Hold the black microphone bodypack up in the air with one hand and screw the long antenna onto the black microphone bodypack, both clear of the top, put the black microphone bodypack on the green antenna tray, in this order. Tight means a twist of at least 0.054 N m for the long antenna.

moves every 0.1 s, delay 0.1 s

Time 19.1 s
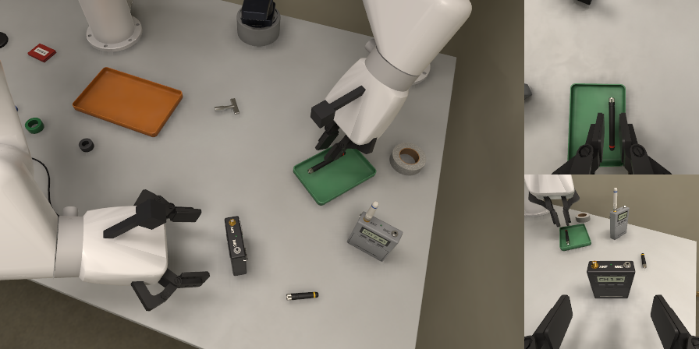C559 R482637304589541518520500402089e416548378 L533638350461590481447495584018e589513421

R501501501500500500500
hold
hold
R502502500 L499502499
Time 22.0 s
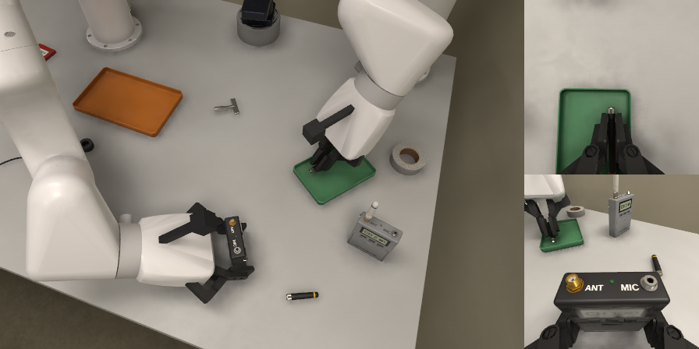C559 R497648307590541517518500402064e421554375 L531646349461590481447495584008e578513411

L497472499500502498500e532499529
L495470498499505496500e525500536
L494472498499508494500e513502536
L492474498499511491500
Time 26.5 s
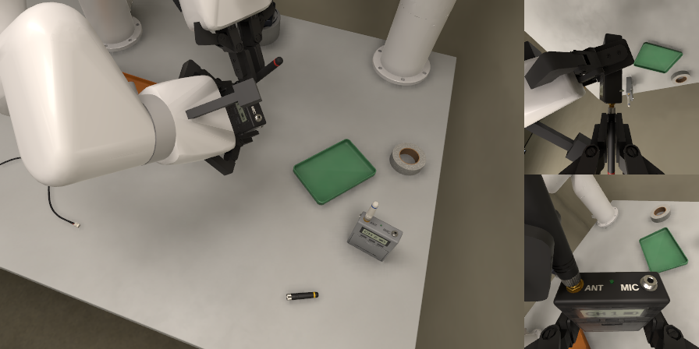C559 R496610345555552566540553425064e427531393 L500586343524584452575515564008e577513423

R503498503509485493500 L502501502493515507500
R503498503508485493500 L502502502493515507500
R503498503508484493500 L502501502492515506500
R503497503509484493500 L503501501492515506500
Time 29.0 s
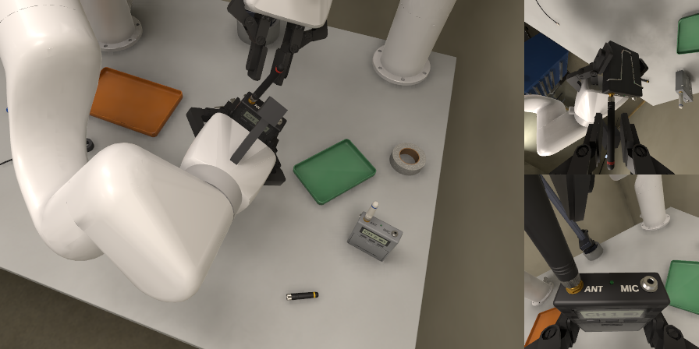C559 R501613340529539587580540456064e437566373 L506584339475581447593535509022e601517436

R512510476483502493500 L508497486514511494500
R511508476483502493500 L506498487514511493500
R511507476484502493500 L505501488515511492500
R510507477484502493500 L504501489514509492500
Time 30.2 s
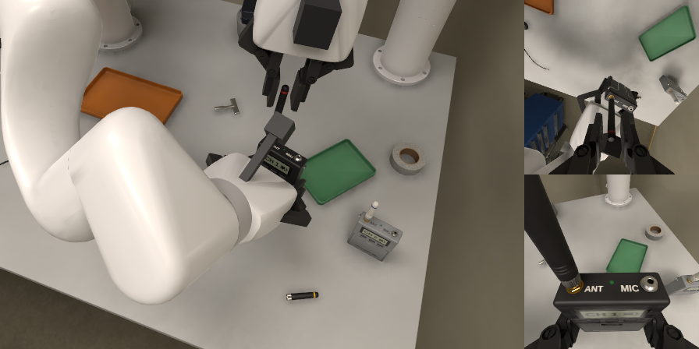C559 R509619324541562566582506443064e437560374 L510584331481597483598518495021e592513420

L500500499504478504500
L500500500508458507500
L500500500510447509500
L500500500511445510500
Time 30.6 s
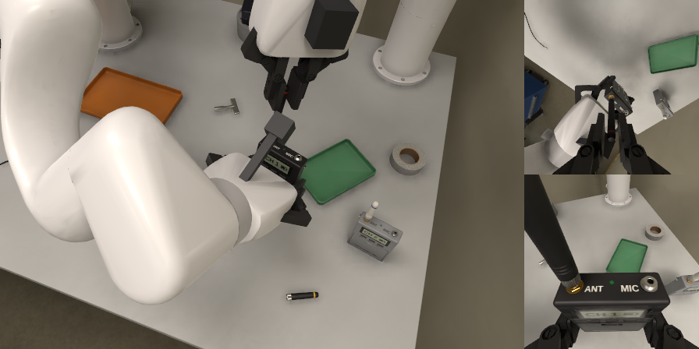C559 R509619324541562567582506443064e437560375 L510584331481597483586525544016e591513421

L500500500511445510500
L500500500511444510500
L500499500511444510500
L500500500511445509500
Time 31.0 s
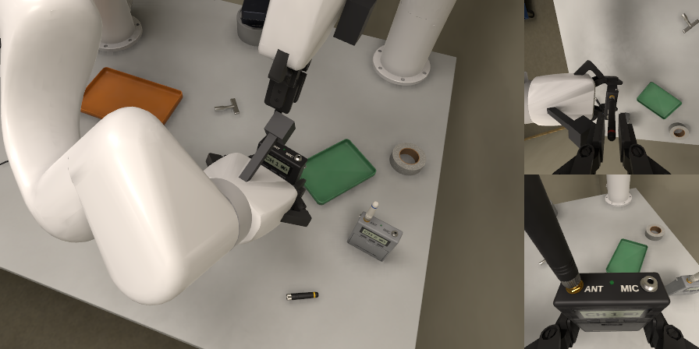C559 R509619324541562567582506443064e437561374 L510584331481597483523521595016e589513423

L500500500511445509500
L499500501510446509500
L501500500510445510500
L500500500511445510500
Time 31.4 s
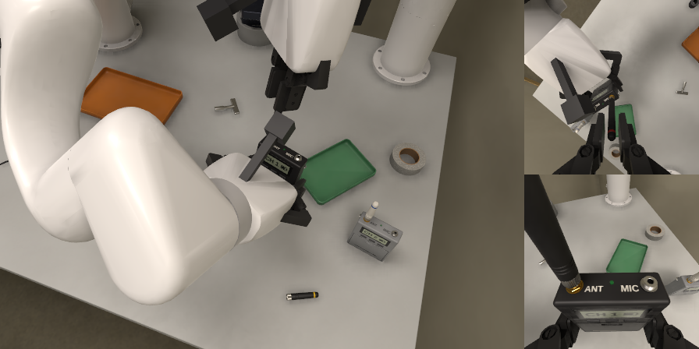C559 R509619324541562567582506443064e437561374 L510584331481597483446504584017e587513424

L500500499511444510500
L500500500511445509500
L500500500510445509500
L500499500510445510500
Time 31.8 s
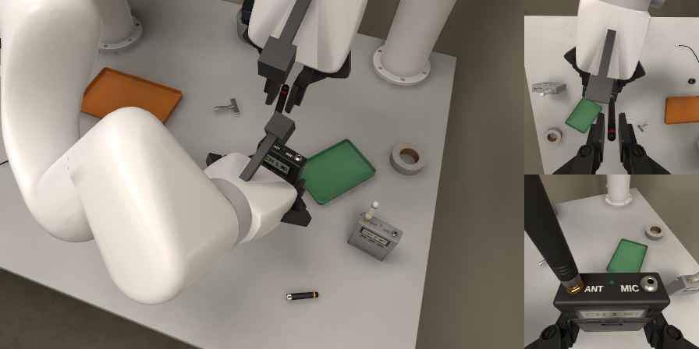C559 R509619324541562567582506443064e437561374 L510584330482597483403485518017e585513425

L499500501511445510500
L501500500511445510500
L500500500511444510500
L500499500511444509500
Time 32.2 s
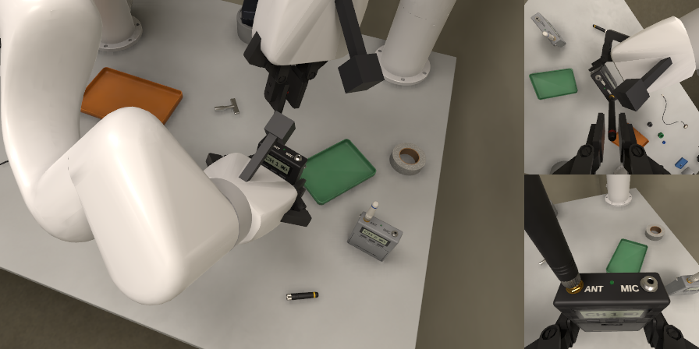C559 R509619324541562567582506443064e437560374 L510584331481597483424474441017e584513427

L500500500511446509500
L500500500511445510500
L500500500510445510500e499500501
L500500500510445509500
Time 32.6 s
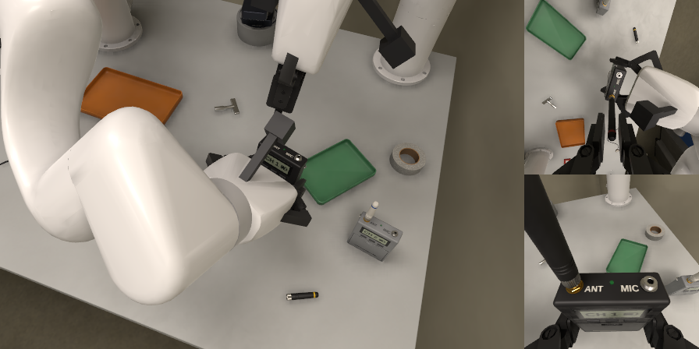C559 R509619324541562567582506443064e437560374 L510584331481597483493481402016e582513428

L500501500511445509500
L500500500511448509483
L499500500507463507500
L500500500503481503500
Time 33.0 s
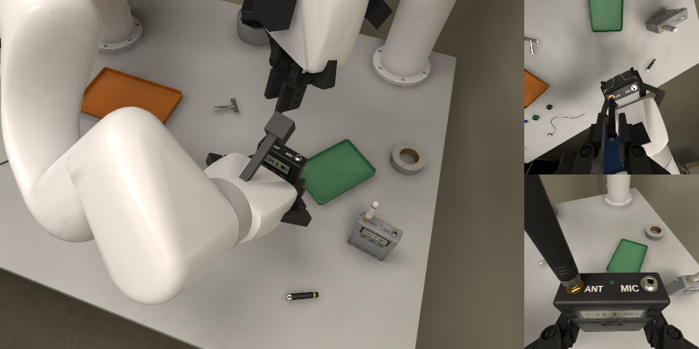C559 R509619324541562567582506443064e437560375 L510584331481597483559497420016e581513429

L500500500501493501500
hold
hold
L500500500500500500500
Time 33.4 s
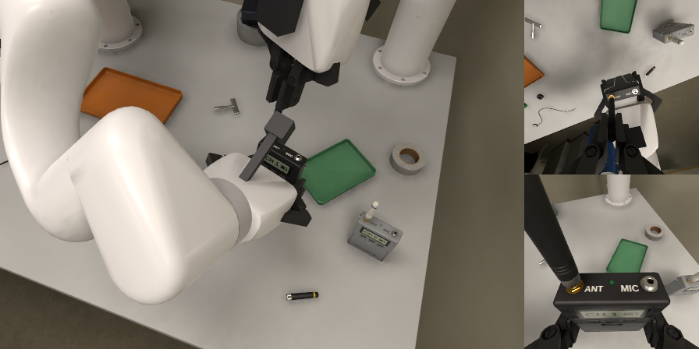C559 R509618324541562567582506443064e437560374 L510584331481597483564499424008e580513429

hold
hold
L500500500496521496500
L500500500492543493500
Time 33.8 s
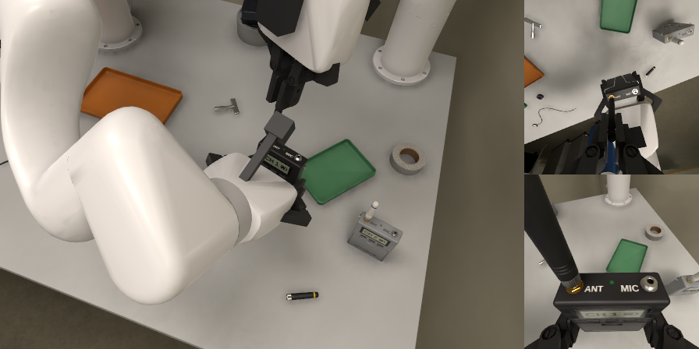C559 R509619324541562566582506443064e437560375 L510584331482597483556496417008e581513429

L500499500490553491500
L500499500490553491500
L500500500489553491500
L500500500489554491500
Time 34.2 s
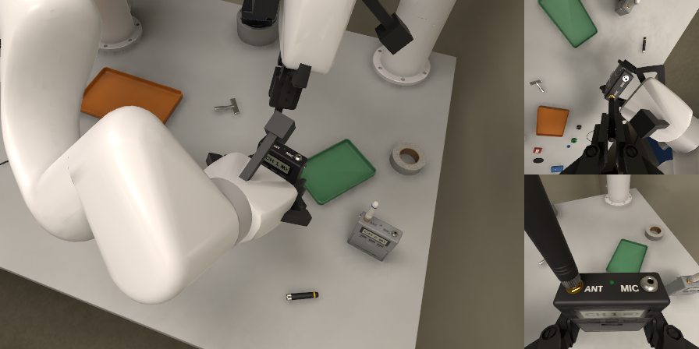C559 R509618324541562566582506443064e437560375 L510584331481597483482479404008e583513428

L500500500490553491500
L500499500490553490500
L500500500489553491500
L500499500489553491500
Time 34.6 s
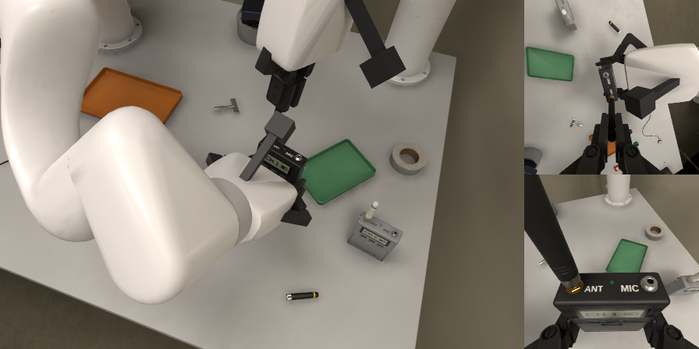C559 R509619324541562566582506443064e437560375 L510584331481597483418475448008e584513426

L500499500490553491500
L500499500490553491500
L500500500489553491500
L500500500489553491500
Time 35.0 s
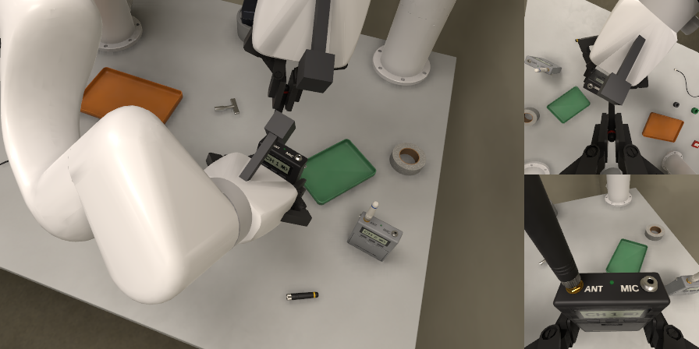C559 R509619324541562566582506443064e437560375 L510584330481597483404485523008e586513425

L500499500489554491500
L500499500490553491500
L500499500490553490500
L500500500490553490500
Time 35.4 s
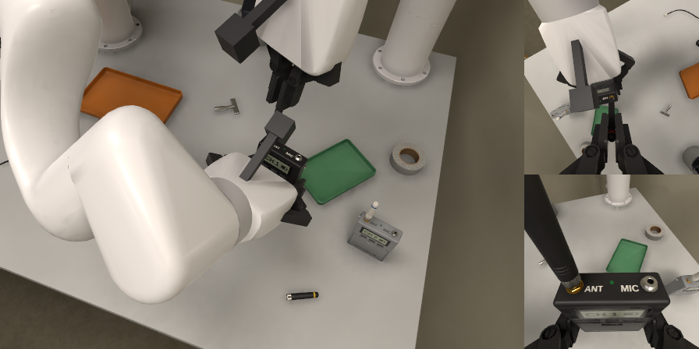C559 R509618324541562566582506443064e437560375 L510584331481597483447505585008e587513424

L500500500489553491500
L501500500489553491500
L501499500490553491500
L500499500490554490500
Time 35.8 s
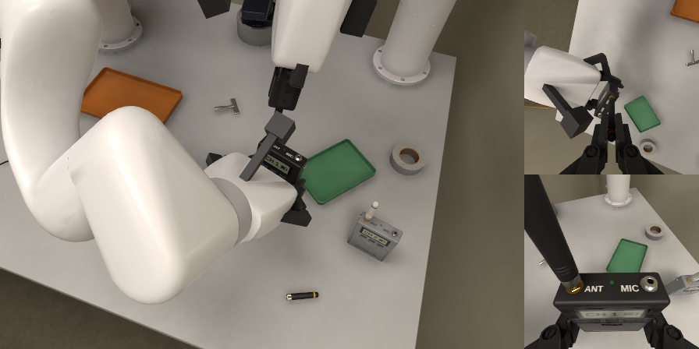C559 R509618324541562566582506443064e437560375 L510584331481597483522521595008e589513423

L500499500489554490500e507500494
L500500500489553491500
L501499500490553491500
L500499500490553490500
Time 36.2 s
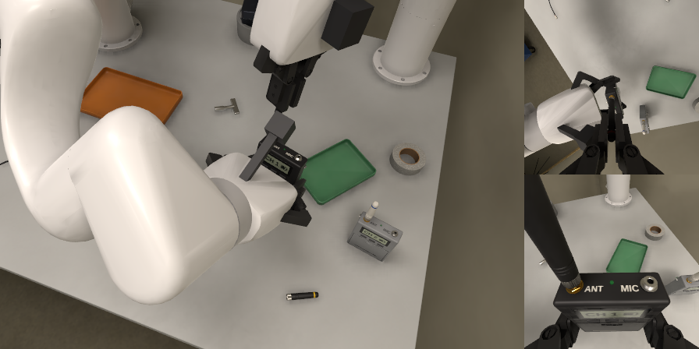C559 R509618324541562566582506443064e437560375 L510584331481597483584525548008e591513421

L500499500489553490500
L500499500490553491500
L500499500490554491500
L500499500490550491510
